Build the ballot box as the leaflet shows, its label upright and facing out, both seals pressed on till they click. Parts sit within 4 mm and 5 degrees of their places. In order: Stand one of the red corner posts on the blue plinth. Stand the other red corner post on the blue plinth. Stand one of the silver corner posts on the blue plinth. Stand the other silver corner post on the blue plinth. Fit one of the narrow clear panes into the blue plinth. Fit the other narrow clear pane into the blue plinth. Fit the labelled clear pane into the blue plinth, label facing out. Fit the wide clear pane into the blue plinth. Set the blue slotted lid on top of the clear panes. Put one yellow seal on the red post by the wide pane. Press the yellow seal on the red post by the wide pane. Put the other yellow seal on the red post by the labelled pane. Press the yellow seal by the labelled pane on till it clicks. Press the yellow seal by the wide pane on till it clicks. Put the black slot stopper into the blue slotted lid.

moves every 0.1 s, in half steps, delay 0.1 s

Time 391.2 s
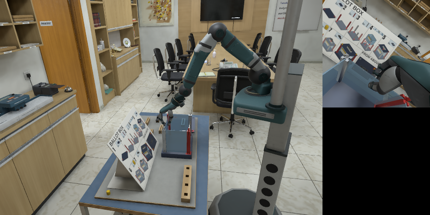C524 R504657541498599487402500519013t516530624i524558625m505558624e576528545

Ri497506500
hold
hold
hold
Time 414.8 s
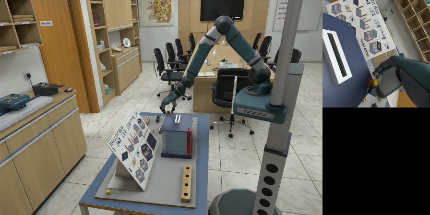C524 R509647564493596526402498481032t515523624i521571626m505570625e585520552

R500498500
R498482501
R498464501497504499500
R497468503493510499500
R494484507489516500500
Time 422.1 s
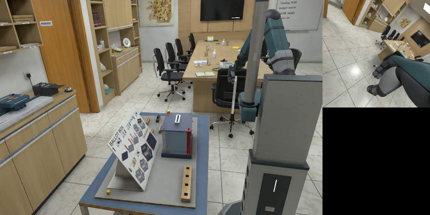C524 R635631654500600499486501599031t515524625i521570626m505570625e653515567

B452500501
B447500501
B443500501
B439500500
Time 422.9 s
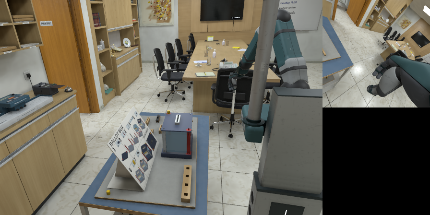C524 R623631606500600500485500599031t515524625i521570626m505570625e641515521

B427500500
B426500500
B426500500
B426500500
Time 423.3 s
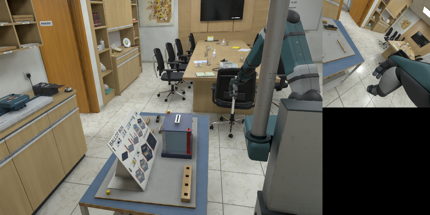C524 R615631575500600500485500599031t515524625i521570626m505570625e633515491

B428500500
B429500500
B432500500
B434500500
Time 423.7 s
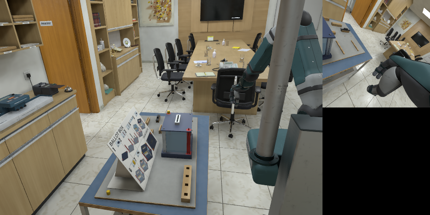C524 R608631545500600500485500599031t515524625i521570626m505570625e626515461

B438500500
B442500499
B446500499
B451500500
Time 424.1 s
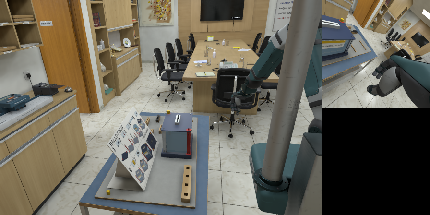C524 R602631520500600500486500599031t515524625i521570626m505570625e619515434

B457500500
B462500500
B468500500
B474500500
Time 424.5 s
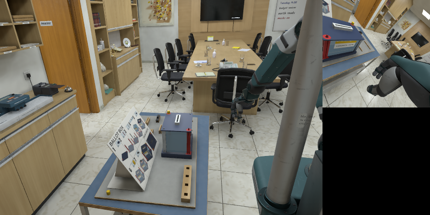C524 R597631502500600500486500599031t515524625i521570626m505570625e614515416

B481500500
B487500500
hold
B499500503
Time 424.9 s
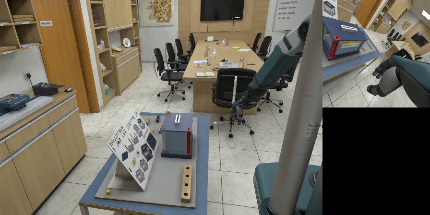C524 R595631495500600500485500599031t515524625i521570626m505570625e612515407

B502500513
B504500526
R496498498 B506500538
B508501549
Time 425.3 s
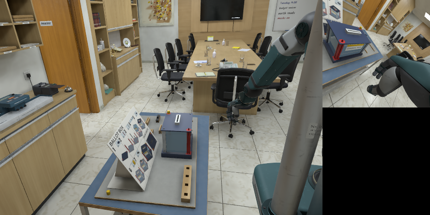C524 R588631495500600500480500598031t515524625i521570626m505570625e610515407

B509501559
B510501566
R498500500 B510501571
B511501575
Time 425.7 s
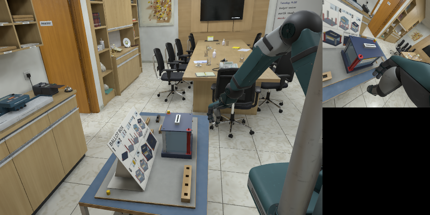C524 R561631491500600500463500593031t515524625i521570626m505570625e600515409

B512501578
B512501577
B511501575
B510501570
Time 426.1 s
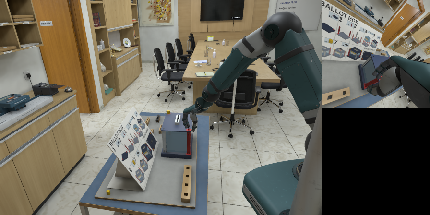C524 R530631480500600499442501582031t515524625i521570626m505570625e587515409

B509501563
B508501555
B506501545
R502500501 B505501534
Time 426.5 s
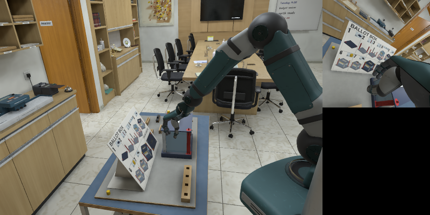C524 R508631466500600500429500570031t515524625i521570626m505570625e576515406

B503501522
B501501510
R502500501
hold
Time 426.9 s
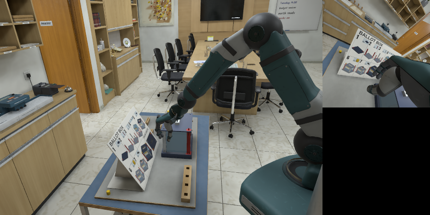C524 R502631461500600500425500566031t515524625i521570626m505570625e572515405

hold
hold
R487506490503492500500t500499500i500501500m500501501
R472514481505484496500
R456522469508476496500m500501500
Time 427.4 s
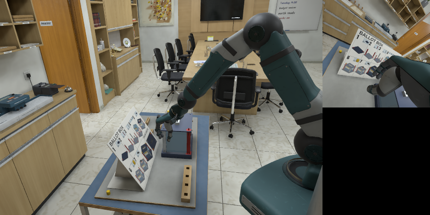C524 R501632461501600501424500565031t515524625i521570626m505570625e571515405

R443526462511472496500
R440528457511468496500
R438528456514468495500
R438528456514468495500
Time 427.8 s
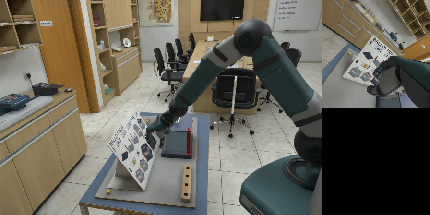C524 R490637454504600508412499548033t515523625i521571626m504571625e564519405

R435528456514468495500
R437528454515468496500
R438528456515468496500
R438528456515468496500
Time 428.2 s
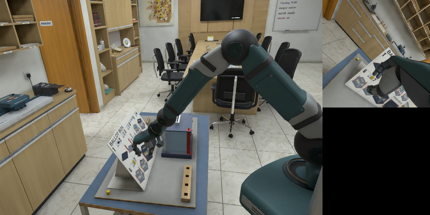C524 R477643446504598520403499525033t515523625i521571626m504571625e555525403

R437530457515470496500
R435534460515470496500
R431540465516470499500
R427548474516474499500
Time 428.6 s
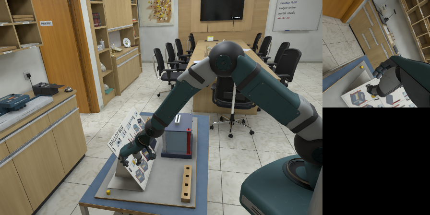C524 R464650438501595531400501502033t515523625i521571626m504571625e546533401

R426556484513478500500
R433560499508486499500
R440562510506492499500
R446564519
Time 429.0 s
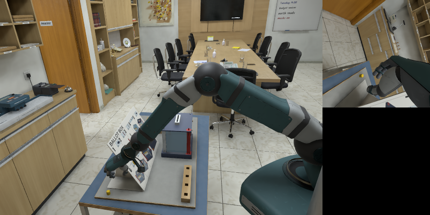C524 R448661435497592540401503486033t515523625i521571626m504571625e536548400

R449566524
R451562528500502503500
R457558527
R466546522
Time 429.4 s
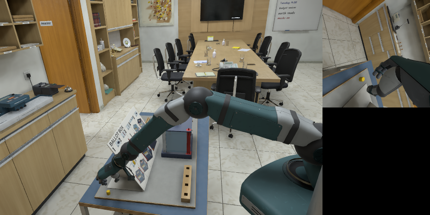C524 R437675440497591541401503485033t515523625i521571626m504571625e529567403

R476532515
R488514509
R498504503
hold
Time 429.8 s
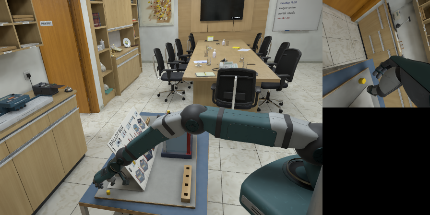C524 R431682443497591541401503485033t515523625i521571626m504571625e528580404

hold
hold
R500516500
R499532502
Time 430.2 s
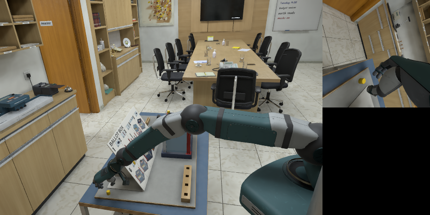C524 R431682443496591541401502485033t515523625i521571626m504571625e528580404

R500544503
R500546503500502500500
R502540501
R500530500
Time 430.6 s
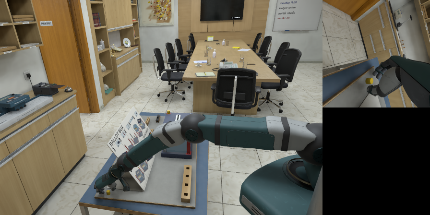C524 R431692444497591540401503486033t515523625i521571626m504571625e528588404

R500516500
R503508500500500500500
R502506501i501502500
R502506501
hold
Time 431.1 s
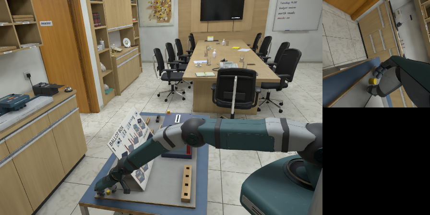C524 R431694444496591541401502486032t515523625i520569625m504571625e528592404

hold
Rt501507499i501497500m500495500
hold
Rt500506500m500495500
Rt500504500i500496500m500495500
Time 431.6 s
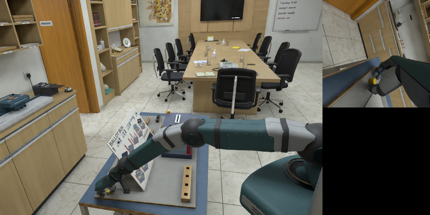C524 R431694444496591541401502486024t515529624i521568625m505567625e528592404

Rt500503500m500495500
Rt500504500i500496500m500495500
Rt500504500i500495500m500495500
Rt500504500i500494500m500495500
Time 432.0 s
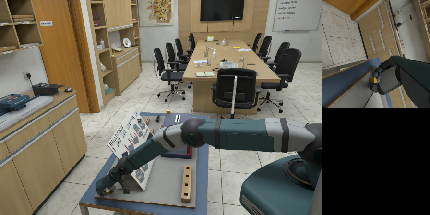C524 R431694444496591541401502486017t515533624i521568626m505561625e528592404

Rt500499500i500493500m499500500
Ri500492499m500501499
Ri500490499
Ri500490499
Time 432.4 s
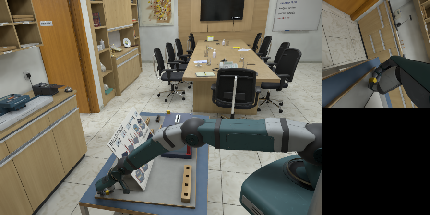C524 R430693443496591541401501486016t516532625i521565627m504561625e528592404

Ri501490499
Ri501489498
Ri500488498
Rt500506499i499491497m500499500
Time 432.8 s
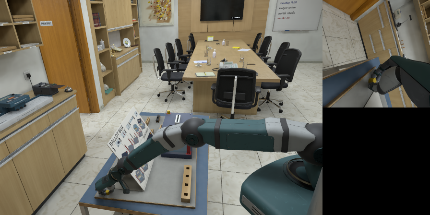C524 R430693444495591541401501486014t515531625i522560627m504561625e528592404

Rt501512497i499490496m500497499
Rt501516495i499488495m500496499
R506500502t502514496
R506482502i499486495m500496499
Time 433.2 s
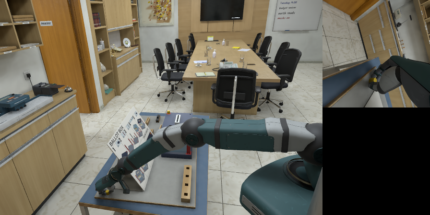C524 R431693443496591541401502486011t515534624i521559627m504560625e528592404

R514458498
R530436487498502499500t501509497i500490497m500498499
R549426479496504499500
R559422475496504499500t501511497i500489497
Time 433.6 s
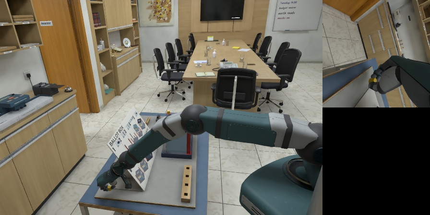C524 R435684442497592540401502487011t515533624i521558626m504559625e528580404

R565422474496504499500t502513496i499489496m500498499
R565422474494506498500t502514496i498488496m500497499
R567424481494508498500i498489496
R573426490494508498500
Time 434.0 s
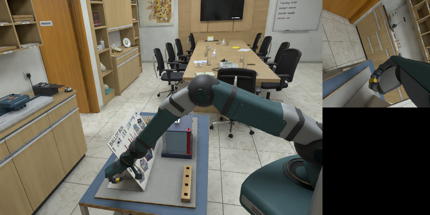C524 R449667436498593537400501490010t514533624i521558627m504559625e533555402

R578432506494512498500t503514496
R582438524496514499500
R580448543496516499500
R579458558497518498500
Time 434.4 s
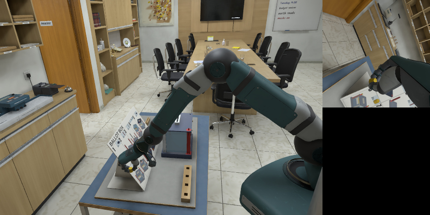C524 R465653438500594534400501499010t515533624i521558627m504559625e544536401

R578470569497520498500
R576478575498520499500
R574482578500520500500
R572482580500520500500t503512496i499490496m500498499
